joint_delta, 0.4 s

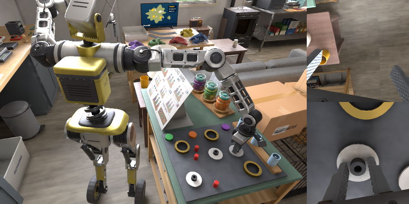R joints 120 83 110 63 58 49 2, -73 -695 812, 0 0 -100, -71 71 0, 31. L joints 121 21 -104 78 -62 93 -125, 478 86 1156, 0 0 -100, 0 100 0, 110. Torso joints 442. Base. Camera -659 -343 1530, 78 8 -62, 11 -99 1

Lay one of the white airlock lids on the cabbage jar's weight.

R498490488509514509493469 B500500500
